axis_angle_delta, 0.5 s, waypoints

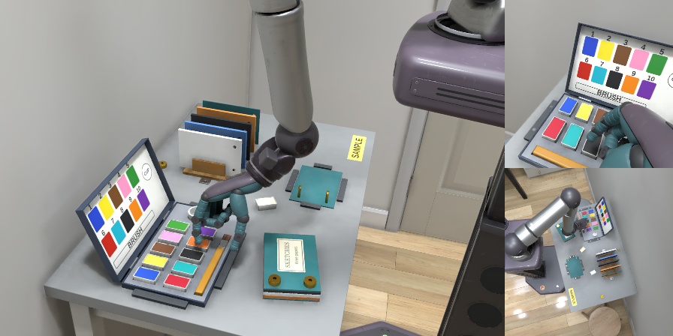R 380 276 66, -10 45 -89, 98 19 -1, 33, tips 15 14 125, 15 81 126, 6 43 74, -10 40 66, -21 39 59. Base. Camera 27 931 705, 34 -77 -54, -90 -43 4

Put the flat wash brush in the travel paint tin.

position: -3.6 -3.0 8.5; rotation: 0.81 -0.51 0.29 0.1; gripper: 3.9; thumb: 0.0 -0.4 0.0; index: 0.0 0.4 0.0; middle: 0.0 0.0 0.0; ring: 0.0 0.0 0.0; little: 0.1 0.0 -0.1
base: 0.0 0.0 0.0
